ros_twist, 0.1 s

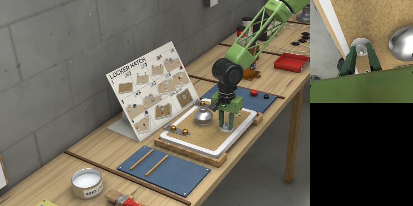R 987 165 48, 0 0 -100, 68 -73 0, 28. Base. Camera 1587 1500 979, -20 -85 -48, -96 27 -7

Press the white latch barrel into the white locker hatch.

twist: {linear: {x: 0.000, y: 0.000, z: 0.000}, angular: {x: 0.00, y: 0.00, z: 0.00}}
gripper: {position: 0.042}
cmd_vel: {linear: {x: 0.000, y: 0.000}, angular: {z: 0.00}}
